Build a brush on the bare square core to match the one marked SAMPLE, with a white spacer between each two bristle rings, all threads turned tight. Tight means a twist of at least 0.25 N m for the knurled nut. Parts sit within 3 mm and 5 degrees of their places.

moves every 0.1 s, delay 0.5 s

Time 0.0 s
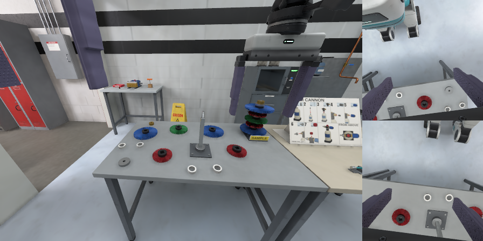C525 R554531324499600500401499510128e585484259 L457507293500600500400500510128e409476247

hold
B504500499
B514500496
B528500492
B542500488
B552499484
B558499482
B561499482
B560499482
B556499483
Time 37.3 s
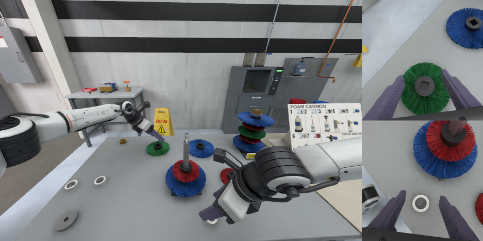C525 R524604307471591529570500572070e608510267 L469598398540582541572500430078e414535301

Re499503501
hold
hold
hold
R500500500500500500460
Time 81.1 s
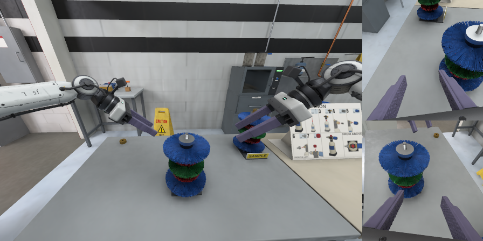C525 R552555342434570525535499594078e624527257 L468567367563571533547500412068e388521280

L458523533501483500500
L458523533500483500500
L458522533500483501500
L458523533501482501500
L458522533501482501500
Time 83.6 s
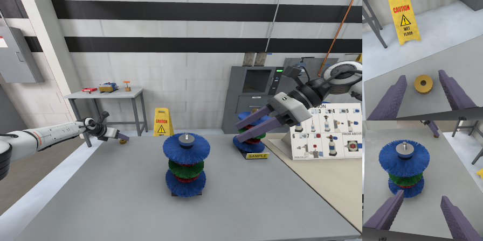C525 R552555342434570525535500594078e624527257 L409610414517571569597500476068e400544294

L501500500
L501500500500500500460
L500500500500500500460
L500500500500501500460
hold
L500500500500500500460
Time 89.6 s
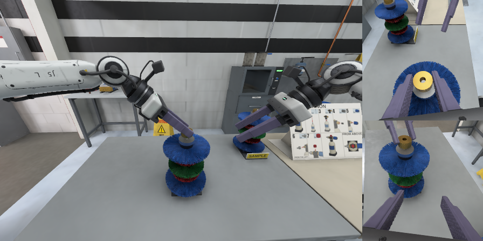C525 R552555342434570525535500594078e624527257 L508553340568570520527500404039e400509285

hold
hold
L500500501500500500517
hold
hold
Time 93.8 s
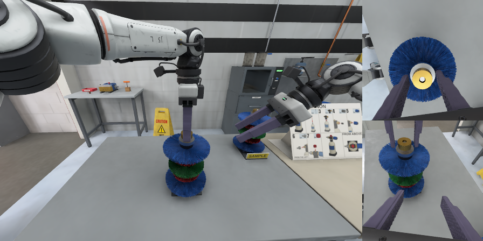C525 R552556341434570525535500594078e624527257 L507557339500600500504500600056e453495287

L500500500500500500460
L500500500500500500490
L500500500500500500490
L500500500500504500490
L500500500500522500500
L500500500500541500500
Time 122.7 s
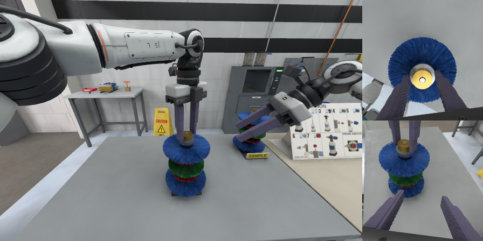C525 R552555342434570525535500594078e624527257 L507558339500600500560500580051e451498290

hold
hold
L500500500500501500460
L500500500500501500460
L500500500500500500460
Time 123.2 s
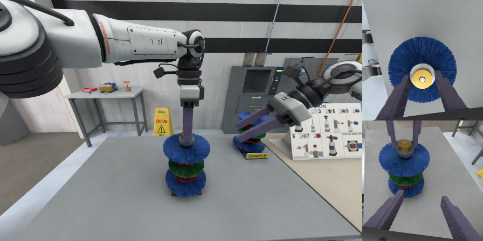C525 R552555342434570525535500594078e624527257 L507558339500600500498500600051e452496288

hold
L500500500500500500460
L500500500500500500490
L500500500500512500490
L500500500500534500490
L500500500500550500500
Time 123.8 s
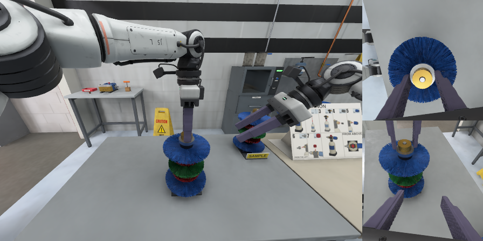C525 R552555342434570525535500594078e624527257 L507557339500600500498500600040e452496288

L500500500500554500500
L500500500500554499500
L500500500499554499500e497505504
L500500501499555500500
L500500501500555500500
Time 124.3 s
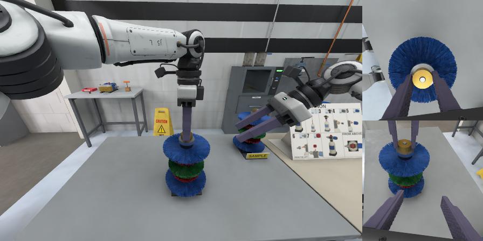C525 R552555342434570525535500594078e624527257 L507557339499600500531500595039e451498290

L500500501500554500500
L500500501500554500500
L500500501500554499500
L500500501500555499500
L500500501500555499500
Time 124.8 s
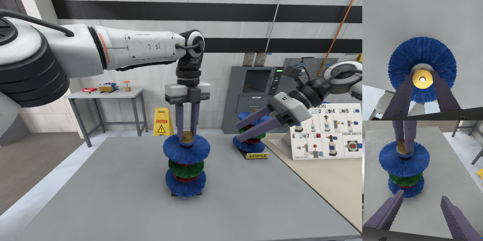C525 R552555342434570525535499594078e624527257 L507558339500600500597501523039e449502293

L500500501499554499500
L500500501499554499500e499504502
L500500500499555499500
L500500500499555499500
L500500500499554500500
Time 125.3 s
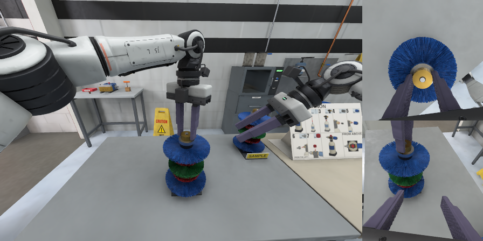C525 R552555342434570525535500594078e624527257 L506558339499600500577501436039e448505295

L500500500499554500500
L500500500499554500500
L500500500499555500500
L500500500499555500500
L500500500499554500500
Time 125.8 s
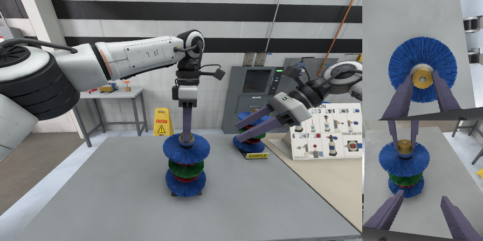C525 R552555342434570525535500594078e624527257 L506558339500600500485500401039e447507296

L500500500500554500500e501502501
L500500500500543500500
L500500499500522500500
hold
hold
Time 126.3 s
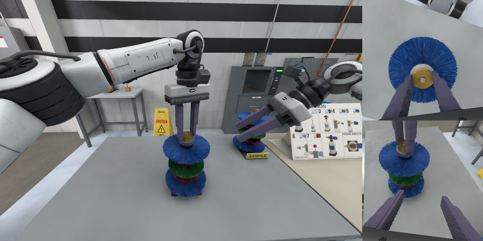C525 R552555342434570525535500594078e624527257 L506558339500600500408500462039e447511298

L500500499500502500540
L500500499500502500540
L500500499500502500540
L500500499500502500540
L500500500500501500529
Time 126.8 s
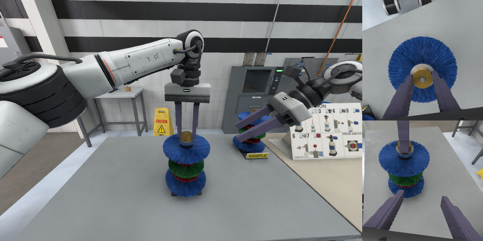C525 R552555342434570525535500594078e624527257 L507558339500600500402500518039e447512298

hold
L500499500
L500493500
L499486500
L494477501
L486471502e500483492
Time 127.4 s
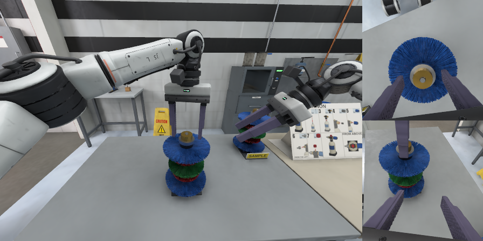C525 R552555342434570525535500594078e624527257 L507558339500600500402500520079e447512298

L473472503e487481491
L461477504e475485493
L454481504e469486492
L455484504e470489492
L465488503
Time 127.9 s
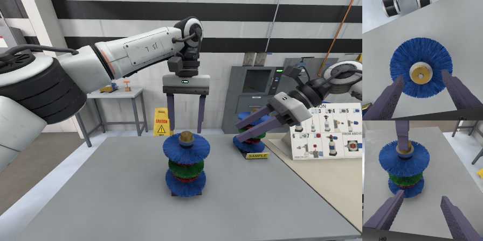C525 R552555342434570525535500594078e624527257 L505550339500600500402500520080e449509297

L477493502
L489497501
hold
hold
hold
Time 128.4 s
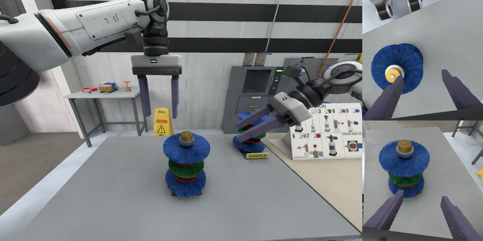C525 R552555342434570525535500594078e624527257 L484539342500600500402500520080e436501293

hold
hold
L500501501
hold
L500501500
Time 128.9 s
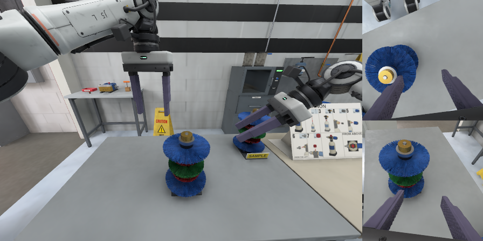C525 R552555342434570525535500594078e624527257 L479538342500600500402500520080e432501292

hold
hold
hold
hold
hold
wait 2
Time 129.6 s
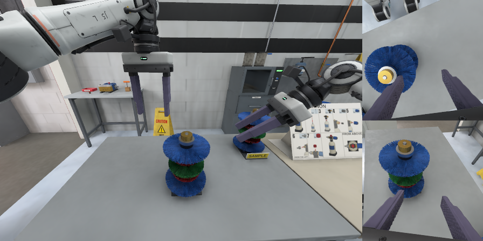C525 R552555342434570525535500594078e624527257 L479538342500600500402500520080e432501292

hold
hold
hold
hold
hold
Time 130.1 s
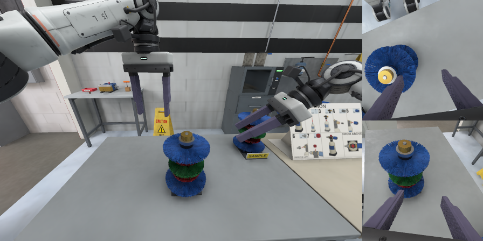C525 R552555342434570525535500594078e624527257 L479538342500600500402500520080e432501292

done
